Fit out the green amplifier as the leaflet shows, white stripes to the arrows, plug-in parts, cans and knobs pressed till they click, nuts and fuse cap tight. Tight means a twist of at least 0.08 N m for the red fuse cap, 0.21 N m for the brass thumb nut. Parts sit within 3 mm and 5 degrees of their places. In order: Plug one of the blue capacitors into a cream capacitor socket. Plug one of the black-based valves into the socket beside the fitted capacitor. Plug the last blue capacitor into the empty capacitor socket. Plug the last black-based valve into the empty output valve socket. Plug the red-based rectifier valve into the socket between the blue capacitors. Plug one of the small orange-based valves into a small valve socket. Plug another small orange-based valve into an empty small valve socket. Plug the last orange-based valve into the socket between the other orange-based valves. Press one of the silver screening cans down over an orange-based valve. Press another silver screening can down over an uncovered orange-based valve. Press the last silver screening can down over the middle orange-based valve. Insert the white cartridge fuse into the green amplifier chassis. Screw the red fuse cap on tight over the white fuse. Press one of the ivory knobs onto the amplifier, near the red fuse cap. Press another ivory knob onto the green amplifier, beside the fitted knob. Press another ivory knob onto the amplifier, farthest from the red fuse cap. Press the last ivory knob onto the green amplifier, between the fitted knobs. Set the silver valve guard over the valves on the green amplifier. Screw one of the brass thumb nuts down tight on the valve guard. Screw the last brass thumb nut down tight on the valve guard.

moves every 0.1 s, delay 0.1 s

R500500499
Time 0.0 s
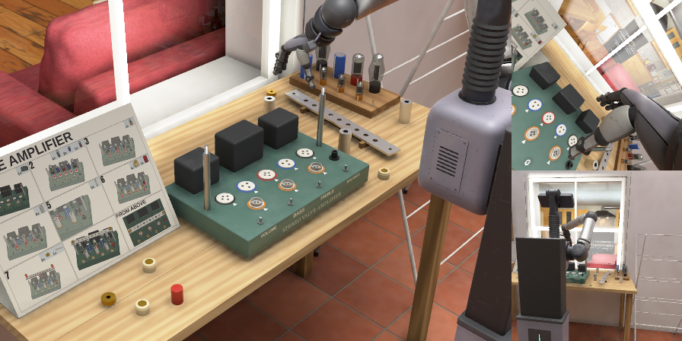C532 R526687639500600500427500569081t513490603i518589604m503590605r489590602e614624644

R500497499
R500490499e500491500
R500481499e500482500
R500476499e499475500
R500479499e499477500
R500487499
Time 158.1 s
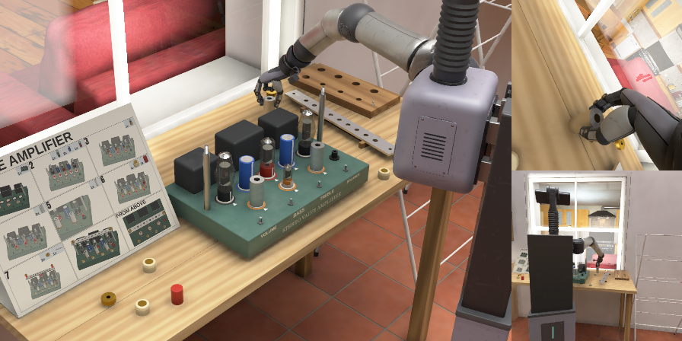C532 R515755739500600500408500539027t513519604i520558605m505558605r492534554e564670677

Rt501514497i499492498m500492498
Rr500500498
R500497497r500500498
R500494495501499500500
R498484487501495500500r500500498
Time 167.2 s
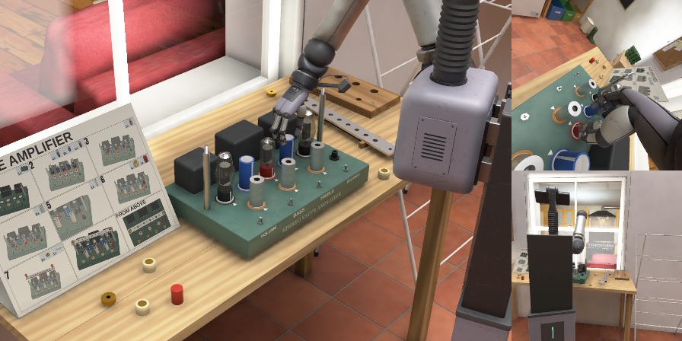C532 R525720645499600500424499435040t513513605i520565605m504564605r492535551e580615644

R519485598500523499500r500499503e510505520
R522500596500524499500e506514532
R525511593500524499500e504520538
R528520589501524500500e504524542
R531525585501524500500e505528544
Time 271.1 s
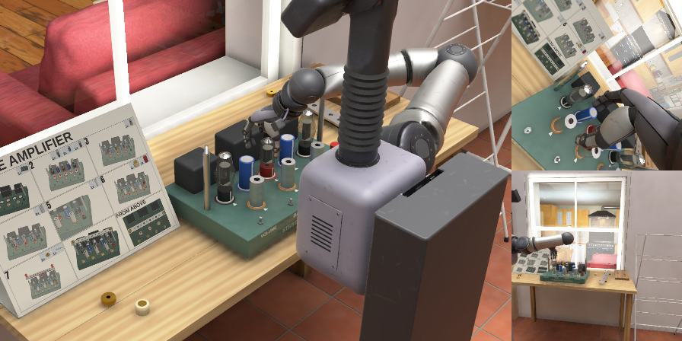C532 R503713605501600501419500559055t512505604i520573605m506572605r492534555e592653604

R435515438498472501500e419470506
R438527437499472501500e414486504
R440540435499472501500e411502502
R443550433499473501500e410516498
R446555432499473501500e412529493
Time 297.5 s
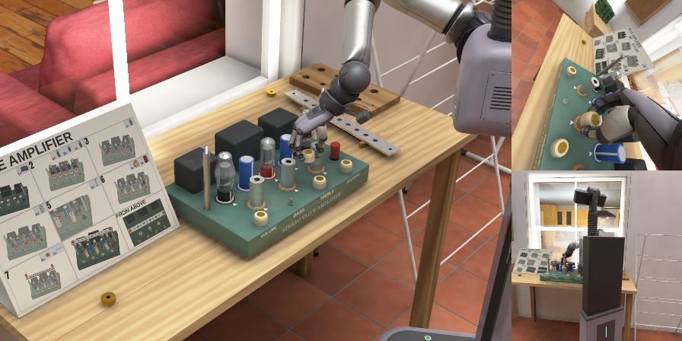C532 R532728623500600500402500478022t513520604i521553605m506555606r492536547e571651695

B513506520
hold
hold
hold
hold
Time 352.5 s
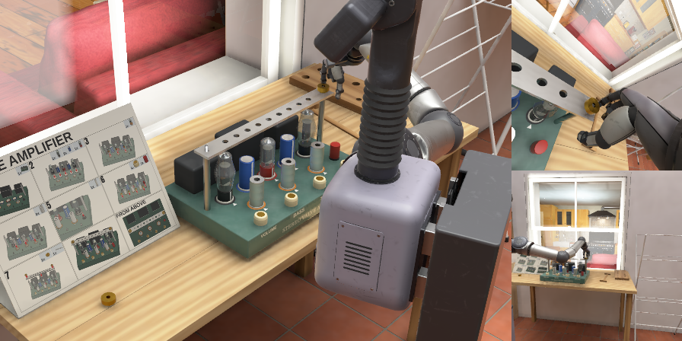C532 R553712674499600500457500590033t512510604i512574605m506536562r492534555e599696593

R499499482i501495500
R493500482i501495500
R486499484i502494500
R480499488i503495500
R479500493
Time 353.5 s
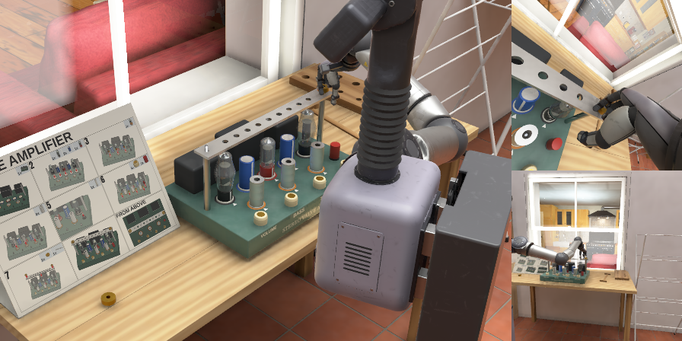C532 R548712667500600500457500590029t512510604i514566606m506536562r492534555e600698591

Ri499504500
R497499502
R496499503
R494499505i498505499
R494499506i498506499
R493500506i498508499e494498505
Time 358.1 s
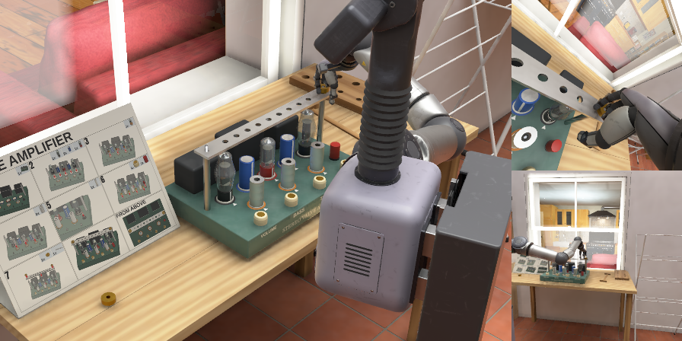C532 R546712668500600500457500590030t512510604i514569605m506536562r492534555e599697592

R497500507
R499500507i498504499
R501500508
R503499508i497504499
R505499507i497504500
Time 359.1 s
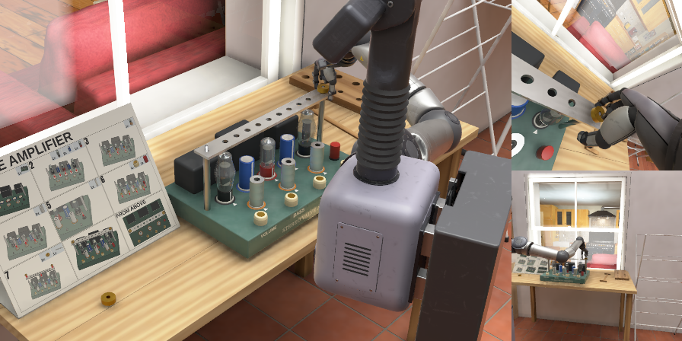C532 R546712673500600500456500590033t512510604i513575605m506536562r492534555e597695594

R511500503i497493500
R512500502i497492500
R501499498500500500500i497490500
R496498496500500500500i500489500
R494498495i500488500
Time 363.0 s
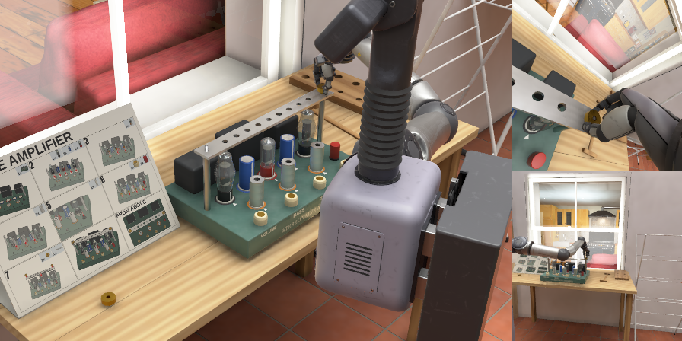C532 R546712677500600500458500591010t513525604i513560605m506536557r492534551e595691597

Rt502528488i502474491r500500498
Rt503525490i501478492m500500497r500501498
Rt503522491i502480494r500501498
Rt504525490i504478493m500501498r500501498
Rt504528488i503475491
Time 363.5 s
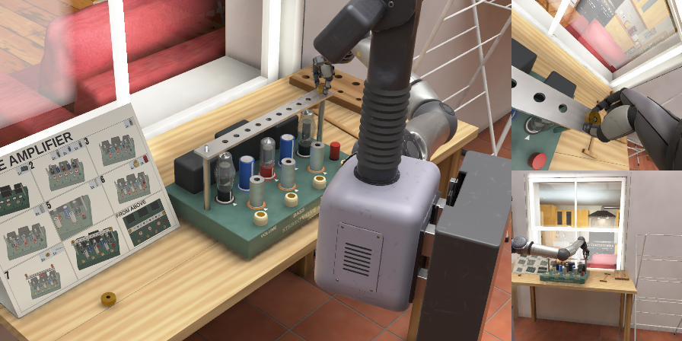C532 R545712677500600499457500590010t512525604i514559605m506537553r492535548e595691597

Rm500501499r500501499
hold
hold
R502499500500510500500
R502499500500520500500
R502499500500528499500
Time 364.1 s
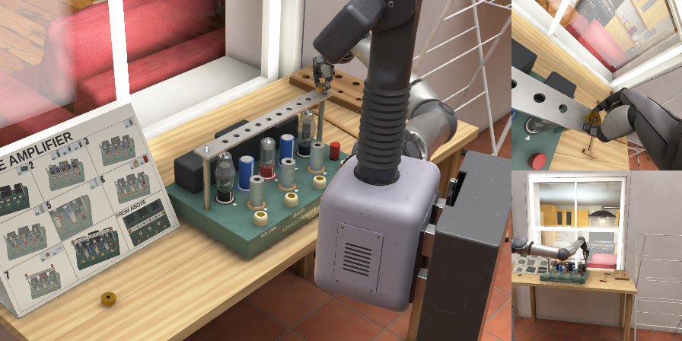C532 R545712677500600499461500592011t512525604i512559605m506538552r492536547e595691597

R502499500501531499500
R503499500501532499500
R504499499501532500500
R503499499500532500500t508528488
R502499499500532500500
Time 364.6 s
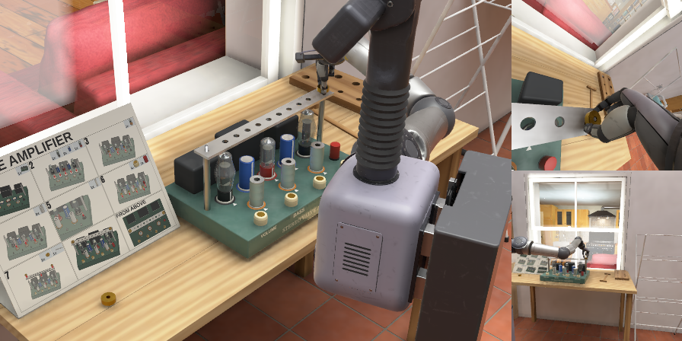C532 R545712677500600500501500600011t509525604i512559605m506538552r492536547e593688599

R502499499500533500500
R502499498500533500500
R502499498500533499500t511528488
R503499498500531499500
R503499497500526499500t514528488
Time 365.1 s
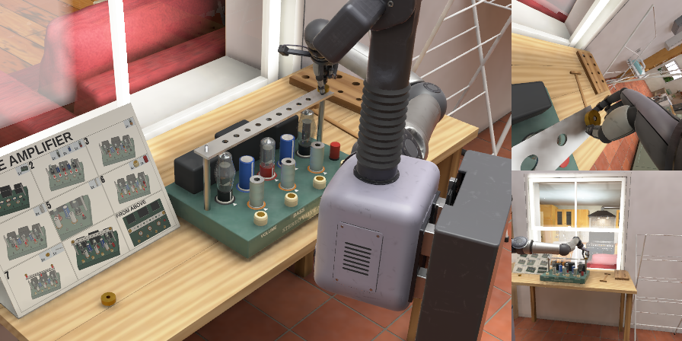C532 R545712678500600500544500590010t506526603i513559605m506538552r492536547e587680602

R503499497500520500500
R503499497500515500500
R502499497499513500500t516528488
R502499497499512500500
R502499497499512499500t517528487
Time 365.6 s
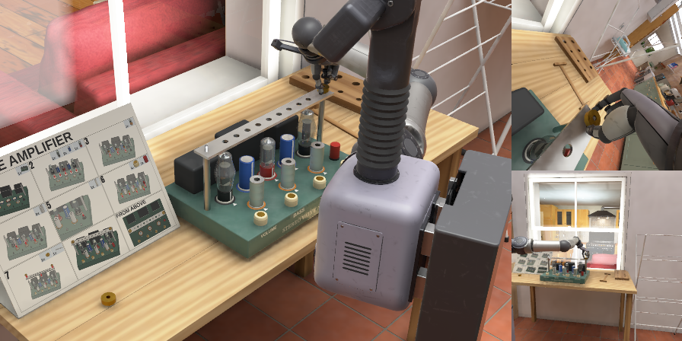C532 R545712678500600500562500578010t505526603i514559605m506538552r492536547e584677604

R501498498500498500500
Rt519528487
hold
hold
hold
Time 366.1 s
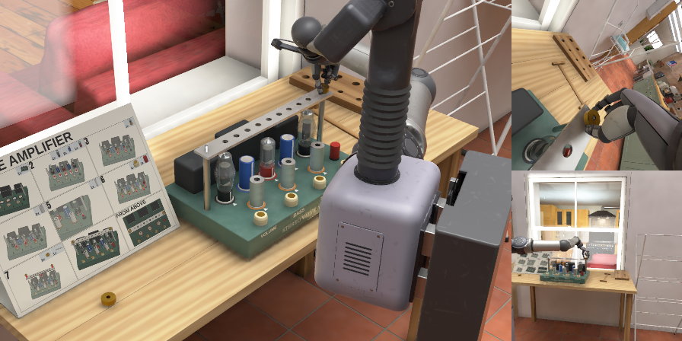C532 R545712678500600500562500578011t507526604i515559605m506538552r492536547e583676604

Rt513520493i501482495
R500497498t504505499i500496499
R500494498t500499500i500501500
R499489497t500498500i499502500
R497481489500499500500t501497500i499503500
R494477479500496500500t501494500i499505500m500500501r500500501
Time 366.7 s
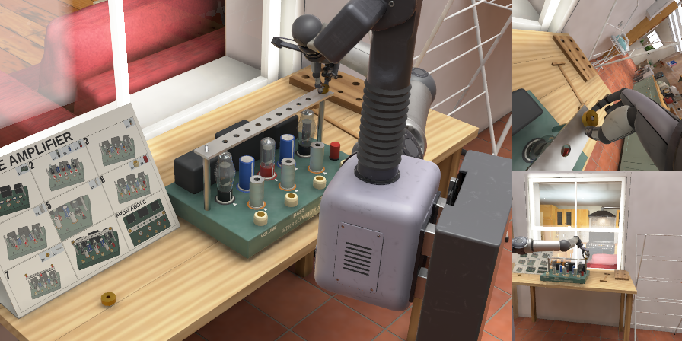C532 R545709677500600500563500578015t506523604i515563605m506538552r492536547e583676604

R489481460500491499500t503483500i499514500m500499505r500499504
R483488443500486499500t504485500i498511500r500499504
R477494428500482499500t504490501i499504500m500500505r500499505
R472498419500479500500m500500505r500499504
R467504416500478500500t502499500r500499504
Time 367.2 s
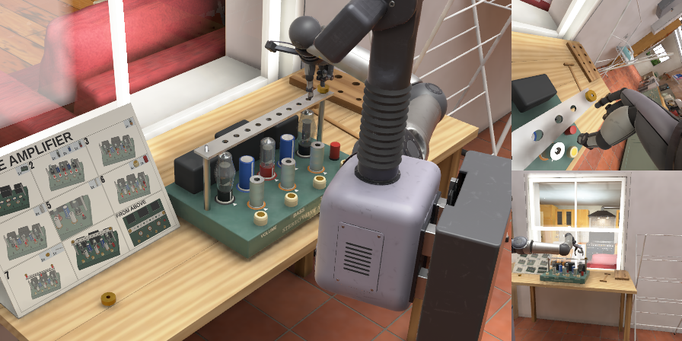C532 R538704655500600501547499588036t511507605i513573606m506537559r492534553e591685600

R465510415499477500500m500500503
R462518417499477500500
R460524420499477500500
R457529422498477500500
R455531424498477500500
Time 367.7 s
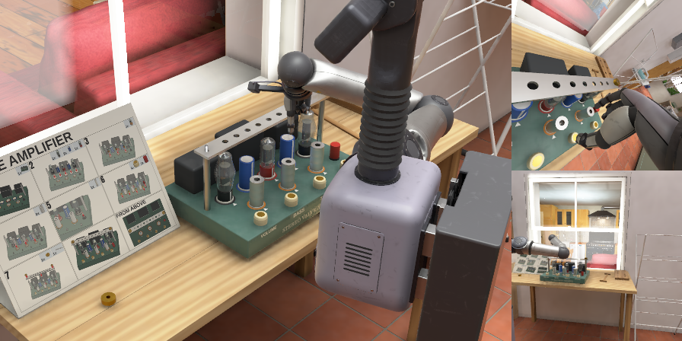C532 R522711623500600502517498599036t512507604i513573606m506537562r492534555e592687599

R452532427499477500500
R450532429499477500500
R448532432499477500500
R447533434498477499500
R445533437498477499500e410450500
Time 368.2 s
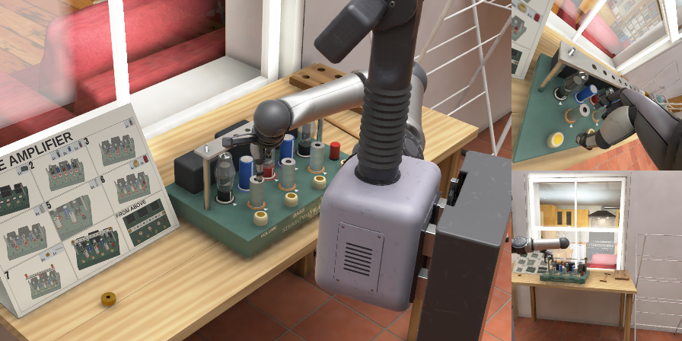C532 R502724595500600502485498599036t512507604i513573606m506537562r492534555e571666606

R442533438498476500500
R439533440498476500500
R437533442498476500500
R435533445498477500500
R432533447499477500500e426512468
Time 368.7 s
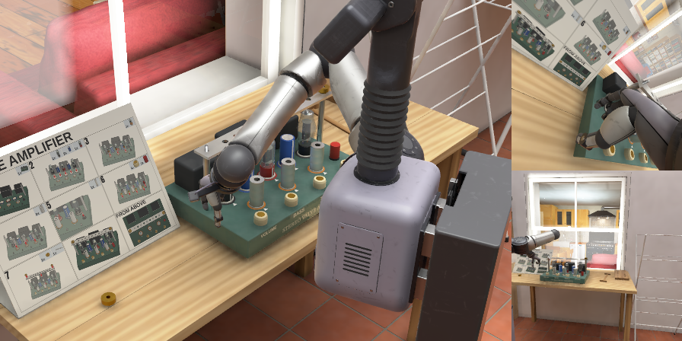C532 R478737573501600501454499589036t512507604i513573606m506537562r492534555e534657599

R430532450499476501500
R428532452499476501500
R426532456499477501500
R426531459499477501500
R432530465499480501500
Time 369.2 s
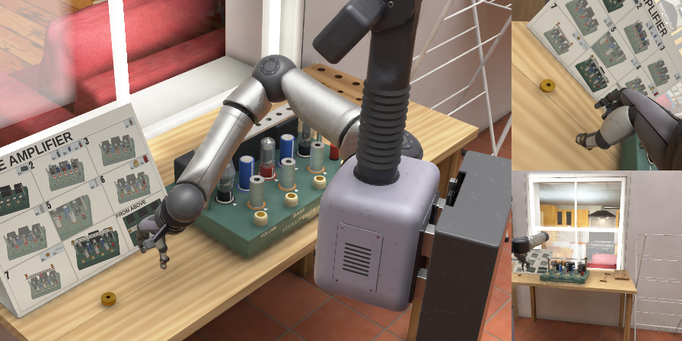C532 R448750555501600501428500570036t512507604i513573606m506537562r492534555e510665584

R441526471499482501500
R458520480500488501500
R474512488500492501500
R488506494
hold
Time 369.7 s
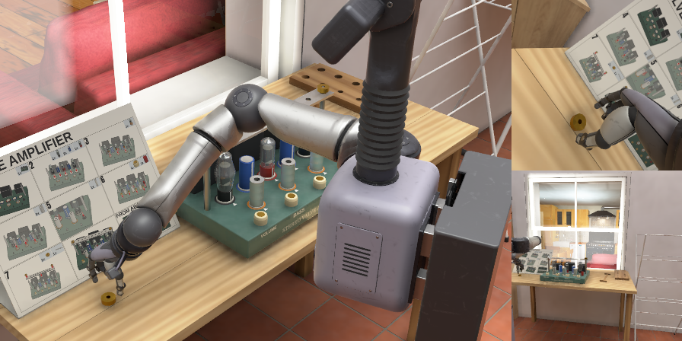C532 R432757547501600500417500556036t512507604i513573606m506537562r492534555e501672574

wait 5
R500499499
R500500499t500504500i499497499
R502504498t500505500
R504509498t501505500i500495500
R504514498t500505500i500495500e500512501
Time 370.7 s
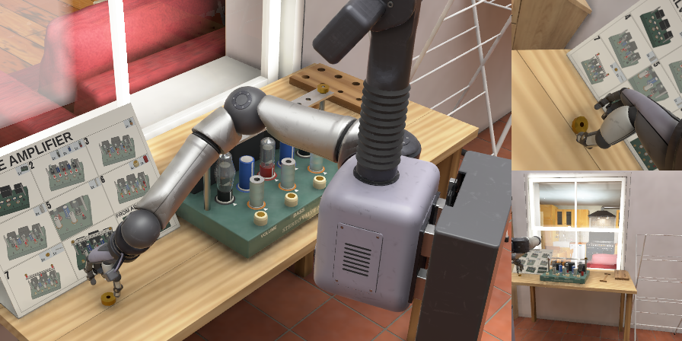C532 R431758547500600500417500556031t512510604i512570605m506537562r492534555e501673573

R503517498t500504500i500495500
R502516499t500504500i500495500
R501511499t500504500i500495500
R501506499i500496500
Rt500504500i500496500
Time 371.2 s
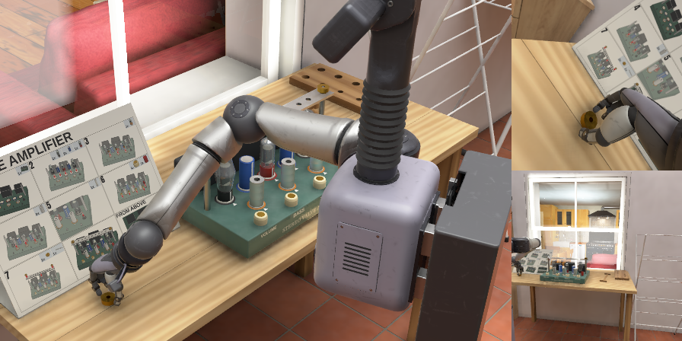C532 R432764546500600500417500556021t513516604i513562605m506537562r492534555e500678573

Rt500504500i500496500
Rt500504500i500496500
Rt500499500i500498500
Rt500503499i500497499
Rt500508498i501492498m500500498r500500498
Rt501512498i502490498m500500497
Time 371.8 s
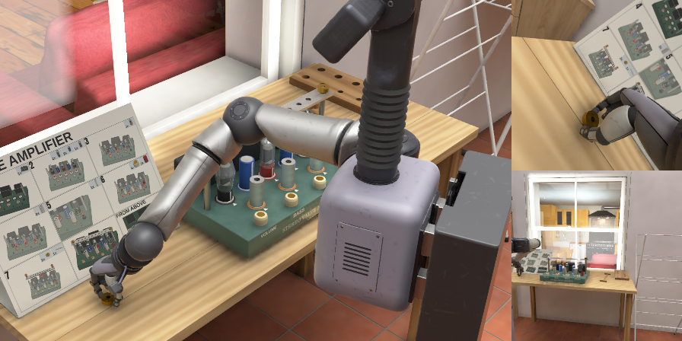C532 R432765546500600500417500556016t513519604i513558605m506537562r492534555e500678573

Rr500500497
Rt501511498i501490498m500500497
Rt500507499i500493499r500500498
Rt501503499i500496499m500500497r500500498
Rr500500498
Rt501504499r500501498
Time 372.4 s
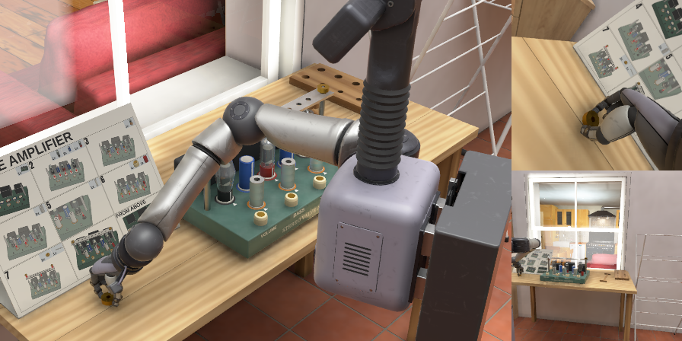C532 R432765546500600500417500556016t513519604i513558605m506537557r492534551e500678573

R502500500
hold
hold
hold
hold
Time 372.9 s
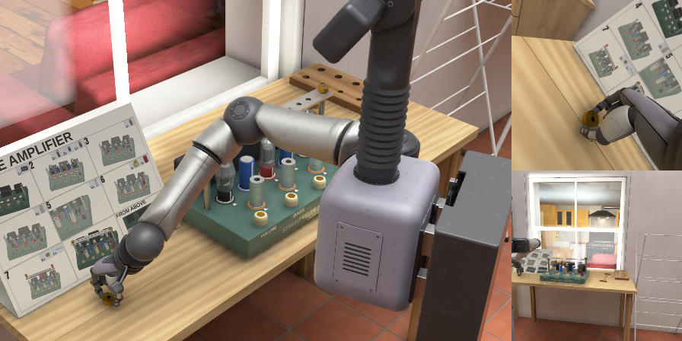C532 R433765547500600500417500556016t513519604i513558605m506537556r492535549e500678573

hold
hold
hold
hold
Rt500506499
Ri501495499
hold
Ri500494499
Rm500500499
Rt500505499i500496499
hold
Rm500500501
Ri501495499
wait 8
R500496499
R500491501
R501478506500499500500
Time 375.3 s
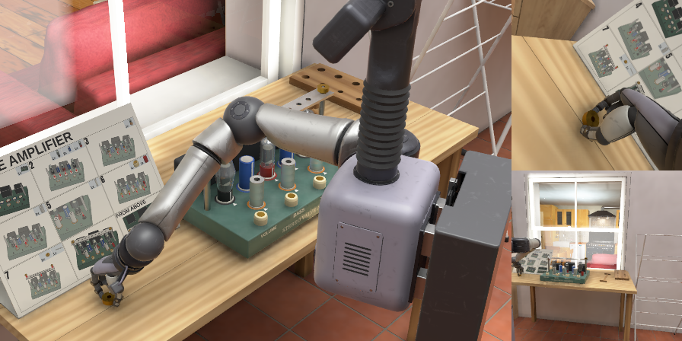C532 R433765547500600500417500556016t513519604i513558605m506537556r492535549e500677573

R503465515500498500500
R507453531500496500500
R512446546500493500500
R520442560500491500500i500494499
R527440566500490500500t500507499i500493499m500500499e562464549
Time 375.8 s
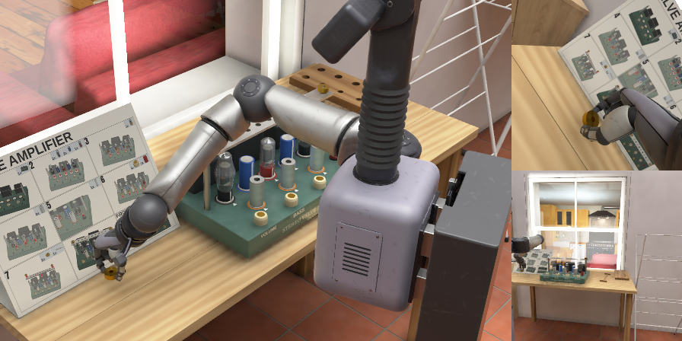C532 R434751555500600500415500553016t513519604i513558605m506537556r492535549e506667581

R535440568500489500500t500508499i501492499m500501498r500501499
R542440566500489500500t500509498i501491498
R549441564500489500500t501510498i502490497m500501498r500501498
R554442560500489500500t501511498i501489497e590494529
R560445557500489499500e593509523
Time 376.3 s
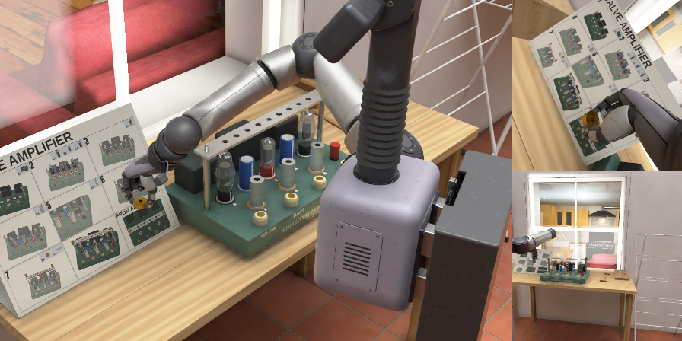C532 R450725585499600500408499538015t513520604i513557605m506538554r492536548e543654601

R564450552500490499500
R562459545500490499500
R556470536500492499500
R541482524500494499500
R526491514
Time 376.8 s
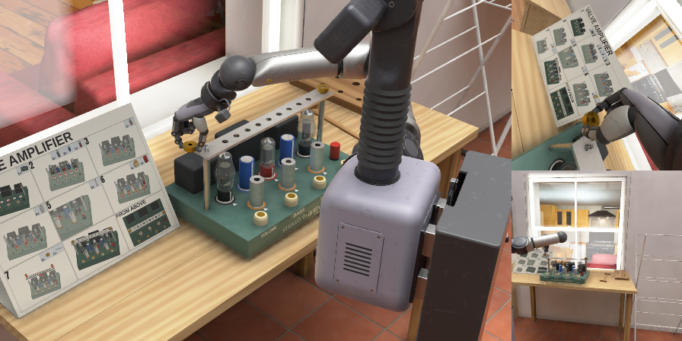C532 R475707605499600500403499525015t513520604i512557605m506538553r492536547e574665605

R512497506500498499500
R504499502
hold
hold
hold
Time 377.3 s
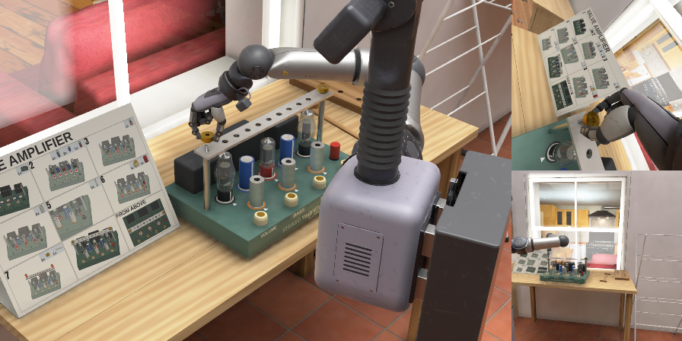C532 R479706607499600500403499523015t513520604i512557605m506538553r492536547e577668605

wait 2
R500500499
R499502499
R498504498
R498506498
R499506498
R500505499
